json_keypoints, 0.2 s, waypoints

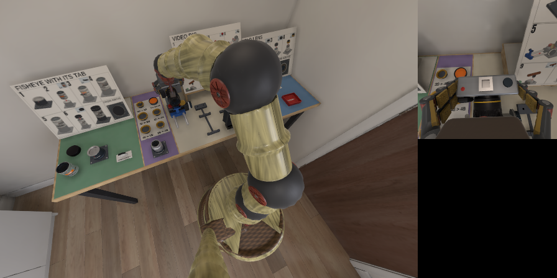R 721 167 159, 57 2 -82, 4 -100 1, 119. Base. Camera 40 173 713, 46 -16 -87, -33 -94 0
{"arm": {"points": [652.7, 165.0, 257.0, 718.2, 236.7, 157.9, 724.5, 97.6, 159.2]}, "base": [0.0, 0.0, 0.000]}

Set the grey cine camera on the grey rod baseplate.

{"arm": {"points": [652.3, 166.1, 256.5, 717.4, 233.7, 157.5, 723.7, 104.0, 158.2]}}
